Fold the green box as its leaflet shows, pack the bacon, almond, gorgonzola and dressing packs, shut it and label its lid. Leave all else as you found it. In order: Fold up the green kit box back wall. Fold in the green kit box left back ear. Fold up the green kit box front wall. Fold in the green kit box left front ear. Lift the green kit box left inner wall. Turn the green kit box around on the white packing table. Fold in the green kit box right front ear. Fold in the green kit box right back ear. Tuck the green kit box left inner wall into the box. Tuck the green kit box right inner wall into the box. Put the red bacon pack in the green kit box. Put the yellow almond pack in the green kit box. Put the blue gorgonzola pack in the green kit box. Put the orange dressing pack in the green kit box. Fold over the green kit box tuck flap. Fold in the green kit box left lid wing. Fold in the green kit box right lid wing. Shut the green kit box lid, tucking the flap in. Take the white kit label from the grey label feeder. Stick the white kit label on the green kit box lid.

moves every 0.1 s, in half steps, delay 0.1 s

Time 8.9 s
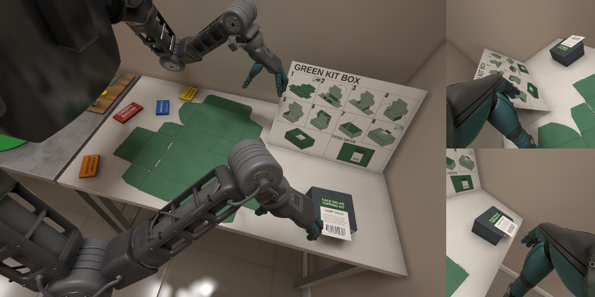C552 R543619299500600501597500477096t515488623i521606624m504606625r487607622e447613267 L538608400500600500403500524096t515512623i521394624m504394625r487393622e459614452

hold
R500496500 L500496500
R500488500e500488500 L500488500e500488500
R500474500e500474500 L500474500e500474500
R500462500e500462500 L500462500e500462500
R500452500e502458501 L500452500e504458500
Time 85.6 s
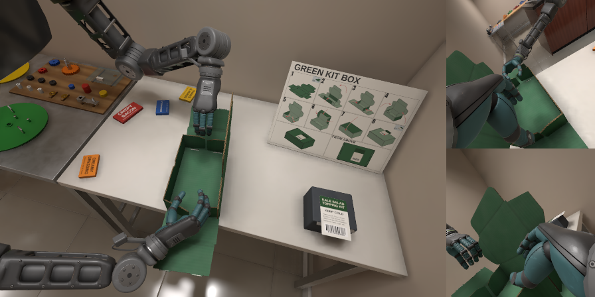C552 R487637320514512598594468490038t515521624i521573626m504574626r487574622e373612273 L491621373500600501511498599065t515494625i521413626m504413625r487412622e426611433

Rr499498499
hold
hold
Rr499499500 L496508554496482500500e474504556
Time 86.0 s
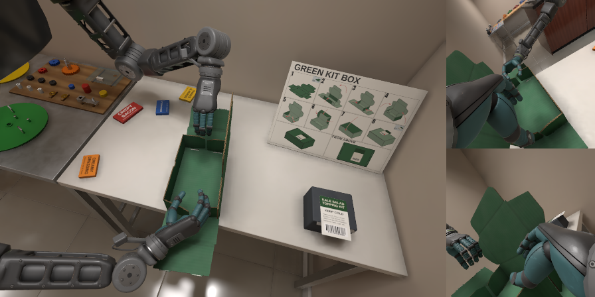C552 R487637320514512598594468490038t515521624i521573626m504574626r487573621e373612273 L491621373500600502511498599065t515494625i521413626m504413625r487412622e426611432

Rt496498501 L492514606492464498500e438510588
R495512506502500501500 L488518640492456498500e413512584
L488516635491456500500e409510557
L489518629491456500500e409506544
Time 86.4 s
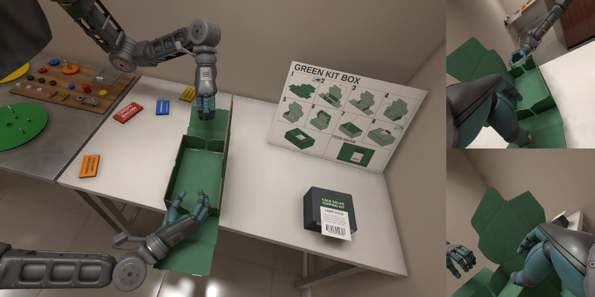C552 R487637320514512598594467490038t514521625i521573626m504574626r487574621e373613273 L489624393502600497487503599065t515494625i521413626m504413625r487412622e416613445

L490520627492456498500e414504533
Rt498498499 L490530614494462499500e423502520
Rt498498499r500499501 L492546592496470500500e436502506
L496566552498482499500
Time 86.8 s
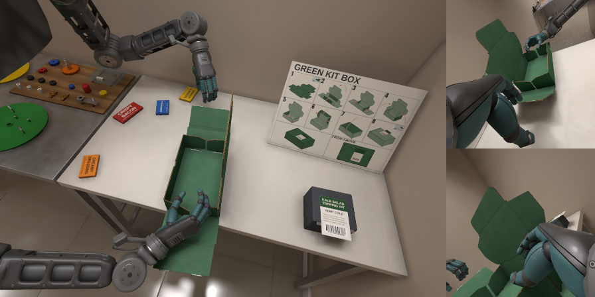C552 R487637320514512598594467490038t514521625i521573626m504574626r487574621e373613273 L488629418504600491459509591065t515494625i521413626m504413625r487412622e398614452

Rt498497499 L496574516500494500500
L498552481500506500500
L500518460500516500500
R496510503t497495500r499498499 L504484442495524497500
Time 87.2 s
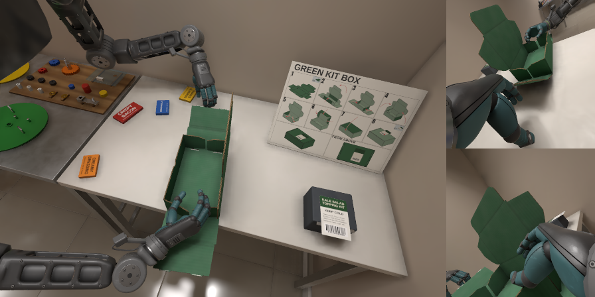C552 R487637320514512598594467490037t515522624i521573626m504574626r488574622e374613273 L488641419504599490457510590065t515494625i521413626m504413625r487412622e392614451

L506464434489530495500
L510460436487534496500e551502487
L512464436488538496500e561500486
Rr499499500 L514470436487540498500e567496482
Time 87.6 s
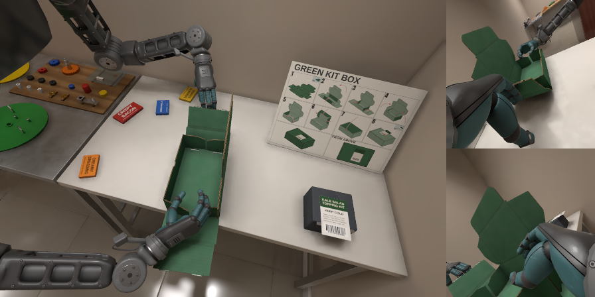C552 R487637320514512598594468490038t516521624i521573626m504574626r488573621e374613273 L490634406504598483478518596065t515494625i521413626m504413625r487412622e399615450

L514478431485540499500
Rt496496501 L513494424478536500500
L510508422470530501500
Rr498499500 L504510448477518502500m499499500
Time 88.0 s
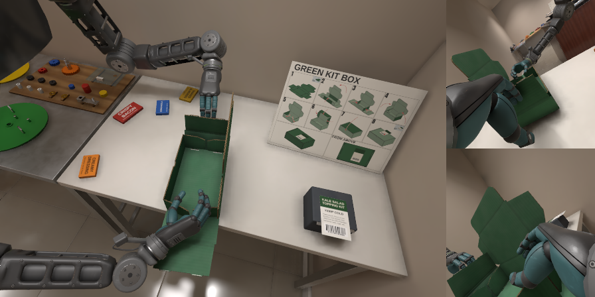C552 R487637320514512598594468490039t515519624i521573626m504574626r488573621e374612273 L493631391499595470504530595065t515494625i521413626m504414625r487412622e413614445

Lm499498500
L497502501
Rr499499500
Rt496499499
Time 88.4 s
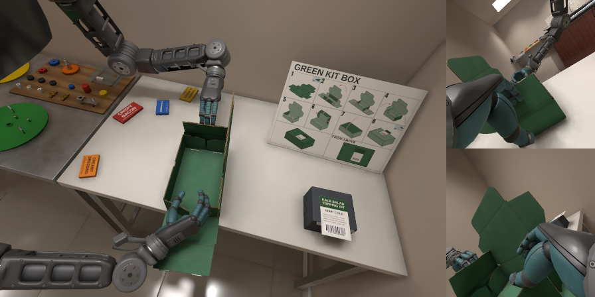C552 R487637320514512598594467490040t515519625i521573626m504574626r487574621e374612273 L493632386496593463509538592065t515494625i521413626m503413625r487412622e415614441

hold
Rt497499499 L497502501
L496504500
Lm501499500
hold
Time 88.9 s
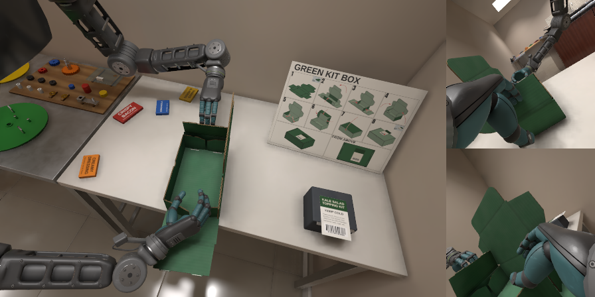C552 R487637320514512598594467490038t515520624i521573626m504574626r487574622e374612273 L493632386496593463509538592066t515494625i521413626m503412625r487412622e415614441

hold
Rr500499500 L505520467486500502500
L512540439470502503500r500501500e508504475
L518550446461500503500t500495500i500502500m500502500e509502478
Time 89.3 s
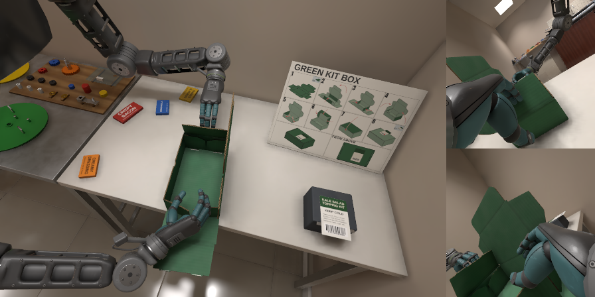C552 R487637320514512598594467490038t515521624i521573626m504574626r488574622e374612273 L493634382495590456509544589065t515494625i521414626m504412625r487412622e415614440

L518544478462496504500t501489500i500503500m500504500r500504500e510498489
L513530487477498502500t501480498i500509499m500507499e510498489
L506516479494502499500t501480497i500513499m500508499r500505500e513498491
Rt497497501 L502508474503502499500t501480496i500515498m500510499e508498497
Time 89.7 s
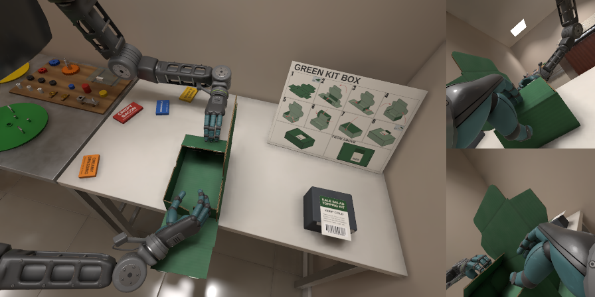C552 R487637320514512598594468490038t515521624i521573626m504574626r488574622e374612273 L497641375494578438508562578047t516479624i521418625m505417625r487415622e418614436

L498508477509500500500t499509501i500501500m500504501r500505500e504498504
L498512486526498497500e504496513
Rr499498500 L496518485545500496500i499498501m499501501r500506500
L496520487556500495500t500504501m499502501
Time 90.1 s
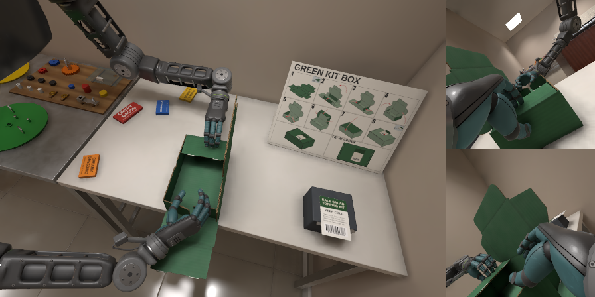C552 R487637320514512598594467490039t515520625i521573626m504574626r488574622e373613273 L497643371495585448509553585044t515482624i521423625m504422625r487421622e419614437

Rr498498500 L497524492561500495500t500496500i500504500m499500500r500505500
Rt497498499 L499526497555498494500t500497500i500501500m500501500r500505500
Rt497499499 L498528499545498496500t501493499i500503499m501502499
L496526503533500496500i500503500r500502499
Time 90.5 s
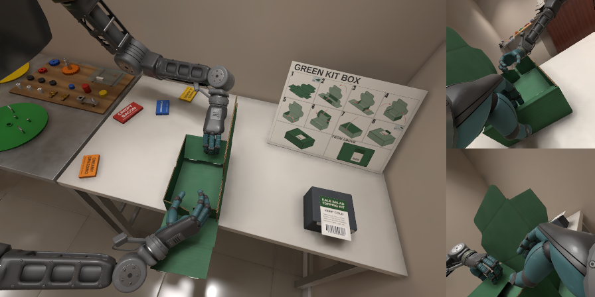C552 R487637320514512598594467490039t515519625i521573626m504574626r487574622e373612273 L497648370499599484510516598042t515481624i521424625m504423625r487426622e423611440

L497522505523500498500t500494499i500504500m500503500r500502499
L498518508
L500512509502500501500t500497500i500503500m500503500r500501500
L499506511497504501500t500497500i500504500m500503500
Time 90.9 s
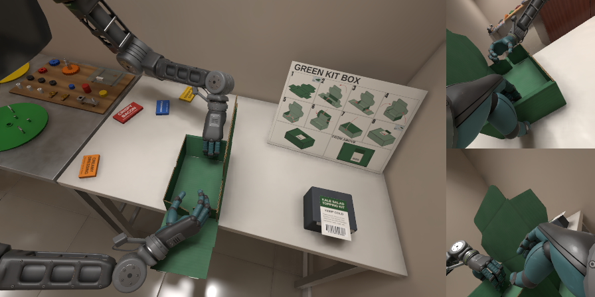C552 R487637320514512598594467490038t515520624i521573626m504574626r487574622e374613273 L497652371500600498510502599033t515475623i521427625m504426625r487427621e426610440

L499502511493508501500t500496500m500503500
Rt498498500 L497500510493510501500t500495499i500505499m500504499
L496500512493512501500t500494499i500507499m500505499
Rr499499500 L499500511495510502500t500494499i500508499m500505499r500501500
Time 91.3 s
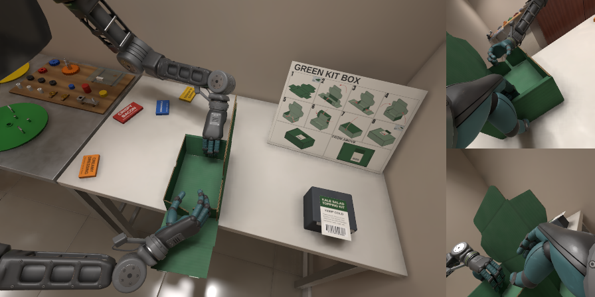C552 R487637320514512598594467490038t515520624i521573626m504574626r487574622e374613273 L497652373499600493515507599027t515470623i521428625m504428625r487428621e426610441

L500500509497510501500t501495499i500508499m500504500
L499500506495510502500t501494498i500509498m500505499r500501500
L497500505493512501500t500493498i500510498m500505499r500501500
L497502505492512503500t500491498i500510498m500505499r500501500
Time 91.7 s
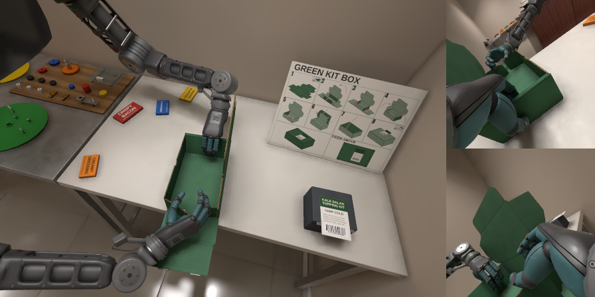C552 R487637320514512598594467490039t515520624i521573626m504574626r487574622e373613273 L497652374497599490522511597021t516467622i521430625m504431625r487429621e427609441

Rt498499500 L498502504495512502500t500490497i500511497r500502500
Rr499498500 Lt500489497i500512497m500505499
Rt498500500 Lt499488497i500513497r500502500
Lt499487496i500513497m501505499r500502500
